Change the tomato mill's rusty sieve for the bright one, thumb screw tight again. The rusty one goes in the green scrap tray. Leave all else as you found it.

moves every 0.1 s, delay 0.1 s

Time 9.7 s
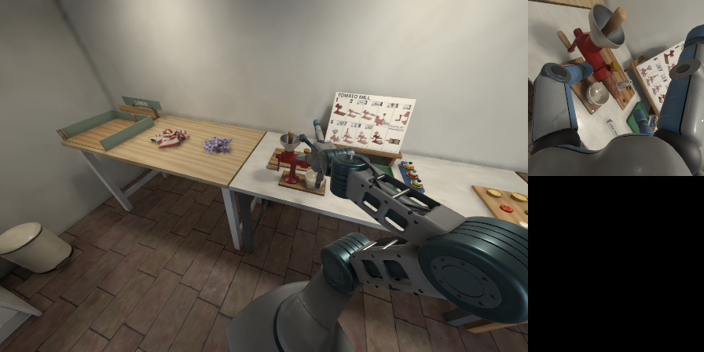C541 R552601402506551586600490499106t500437658i624500638m500562658r376500638e567558278

R502515537497490505500t500506500m500494500
R503517539498490506500t500511500m500488500
R503514532499491505500t500512500m500488500
R502508521499494504500t500512500m500488500
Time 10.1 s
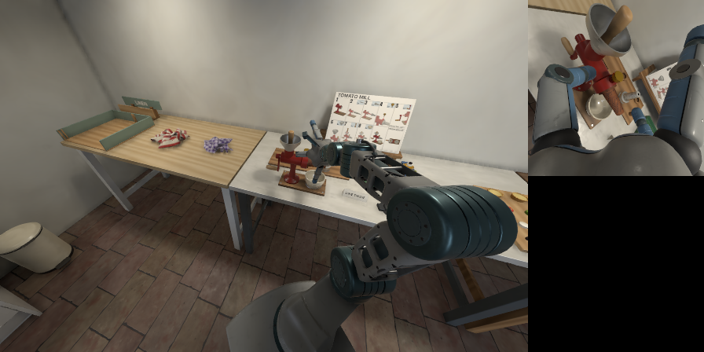C541 R553609416491554583599498512084t500448658i624500638m500552658r376500638e561552293

R501503512500496502500t500513500m500488500
Rt500513500m500488500
Rt500513500m500487500
R499500500t500506500m500493500
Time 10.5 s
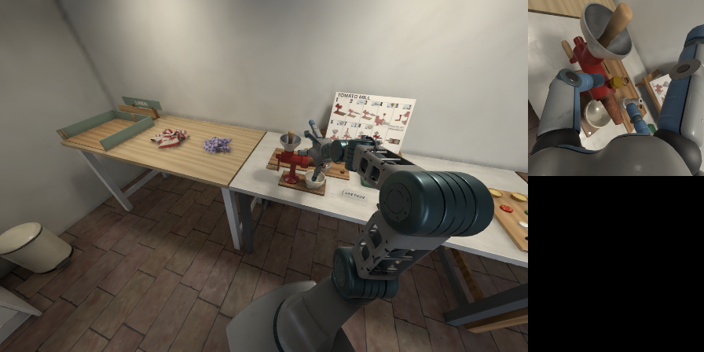C541 R553609420487554583599500515054t500465658i624500638m500537658r376500638e562552297

Rt500505500m500494500
Rt500505498m500494498
Rt500513495i497500502m500481493r503500502
R500501502t500501500i500500499m500499500r500500499
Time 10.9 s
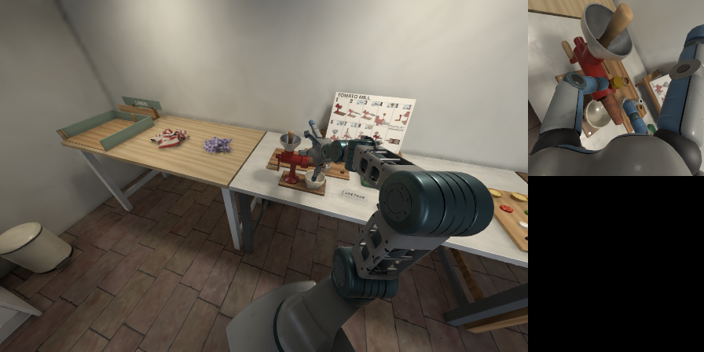C541 R553609420487554583599500515034t500474656i623500639m500527656r377500639e562552297

R499506509t500502500i499500501m500497499r501500501
R497510516t500496502i502500499m500505503r498500499
R496511519t500497501m500503502
R497510517500500500500t500498501
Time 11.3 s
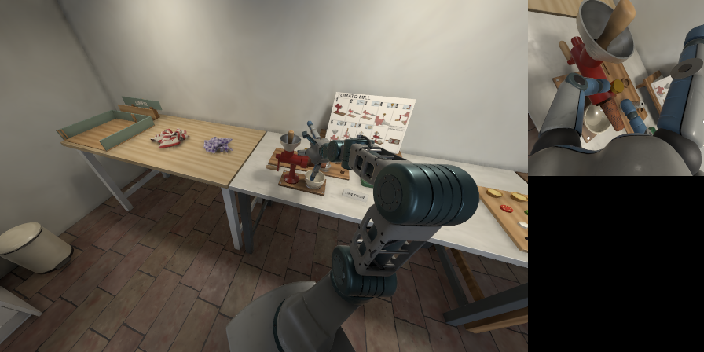C541 R552613425487555583599500516036t500472657i624500638m500527657r376500638e561552304

R498508513
R499506510t500506500m500494500
R499504506t500503499m500495498
Rt500513494i498500502m500479490r502500502
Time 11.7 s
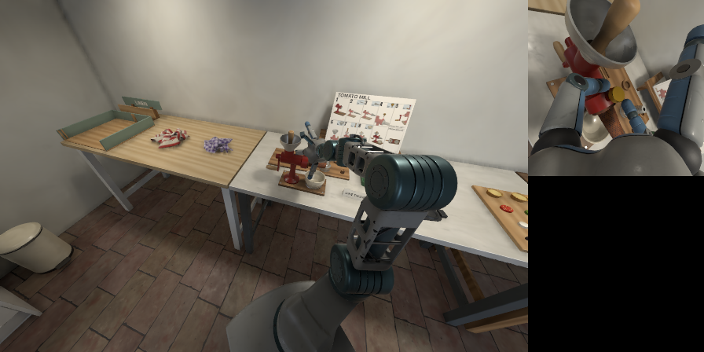C541 R551616430487555583599500516030t500475657i624500638m500524657r376500638e560553309

Rt500504501i500500499m500496501r500500499
Rt500498502m500505502
R499500500t500507496i499500501m500486493r501500501
Rt500519487i496500504m500468479r504500504
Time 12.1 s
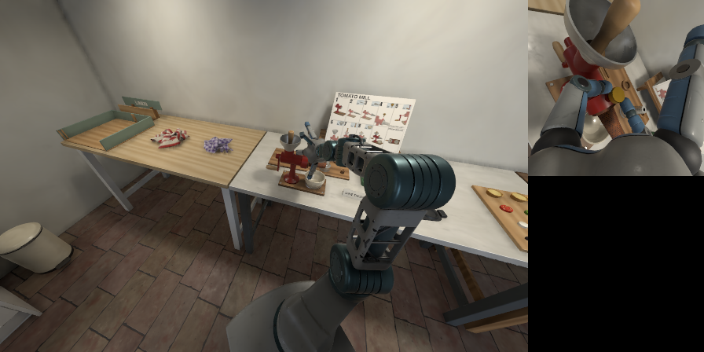C541 R551616430487554583599500516024t500479656i624500639m500522656r376500639e560553310

R500500500500498500500t500529481i493500506m500456467r507500506
R500499499500493500500t500527483i493500506m500458469r507500506
R501499499500488500500t500527484i493500505r507500505
R501499499500484501500i493500505r507500505
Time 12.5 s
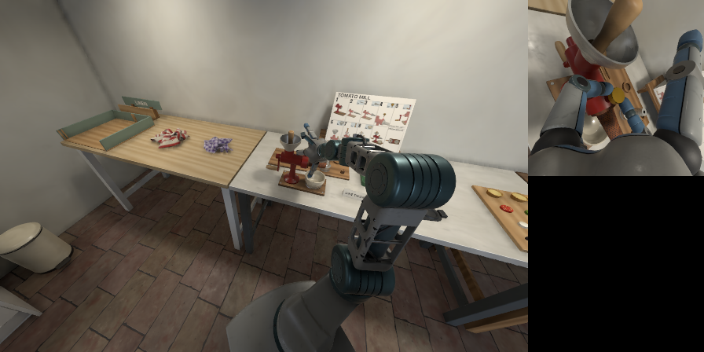C541 R551616430480555581597500524020t500480655i616500645m500519655r384500645e562554311

R501499499500481501500t500528483i493500505m500460470r507500505
R501499500500480500500i493500505r507500505
R501499500500481500500i493500505r507500505
R501499500500481500500
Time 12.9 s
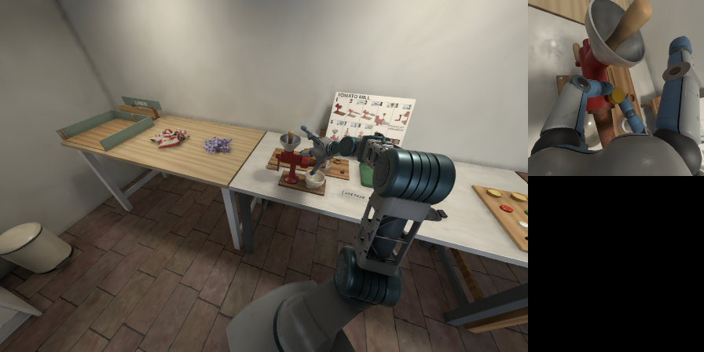C541 R551616430459555573587500549020t500480655i607500651m500519655r393500651e570557318

R501499500500482500500i499500500r501500500
R501499500501486501500i503500498m500459469r497500498
R501499499501491501500t500520489i503500498m500469480r497500498
R500499499500494500500t500506497i500500501m500490495r500500501
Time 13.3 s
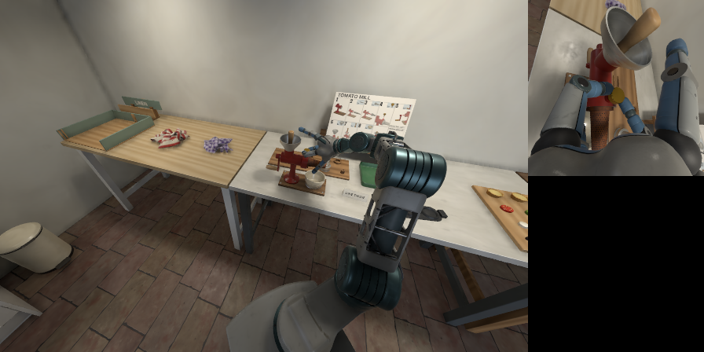C541 R552616430444554563575500566020t500481655i608500651m500520656r392500651e577562326

R500499499500497500500t500498500m500501500
R501499498t500496500m500503499
R502499496500502500500t500496500m500503499
R504499492500507500500
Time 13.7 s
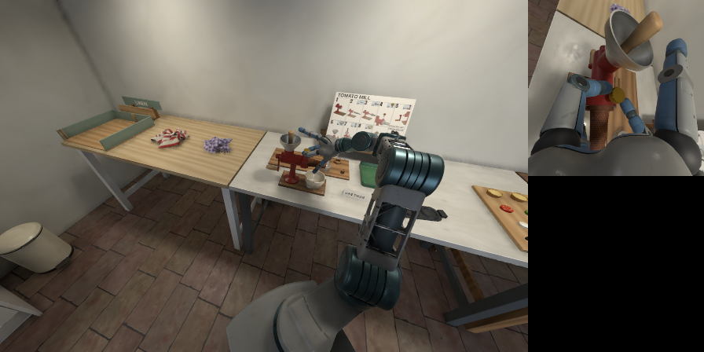C541 R552616429443555562574500568028t500477655i606500652m500524656r394500652e577562327

R505498489500510500500t500496502i518500486m500502501r482500486
R506498487500510500500t500503500i517500487m500494499r483500487
R505499489500509500500t500497501i514500488m500503501r486500488
R500500495500506500500t500508497i504500496m500488495r496500496
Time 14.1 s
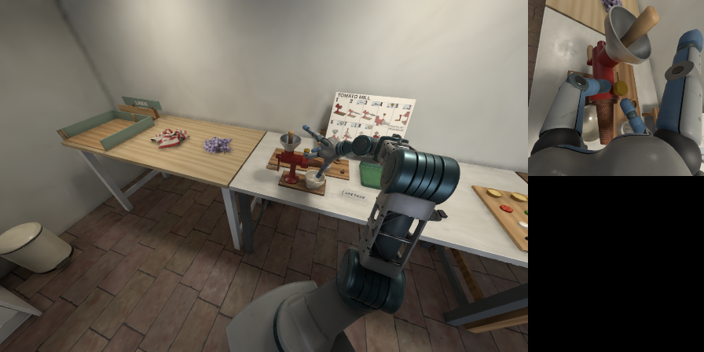C541 R555615425453554569583500556028t500476656i621500641m500522655r379500641e574557317

R491500500t500498501i503500497m500504502r497500497
R483500502
R478500502t500495502
R476499504e493499501
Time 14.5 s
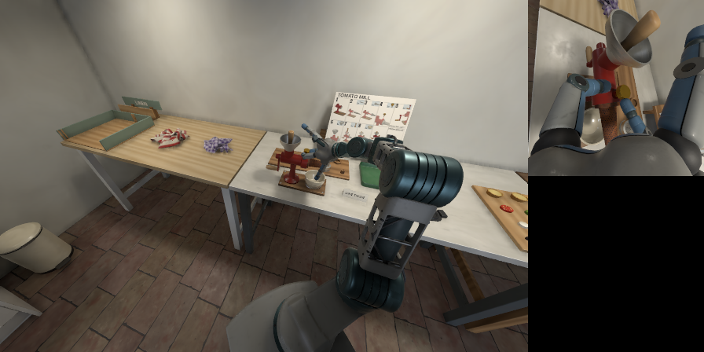C541 R550615425455554571584500554034t500474657i624500638m500528657r376500638e570556315

R474500509e494501506
R474501514e494503513
R479501516m500486497
R492501513m500480495
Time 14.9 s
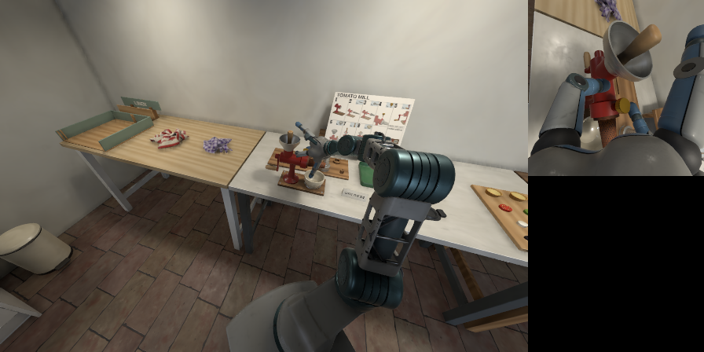C541 R543615430455554571584500554046t500474657i624500638m500539660r376500638e569557318

R507500511m500480495
R517500510m500484495
R523500509m500489496
R527500504m500501500
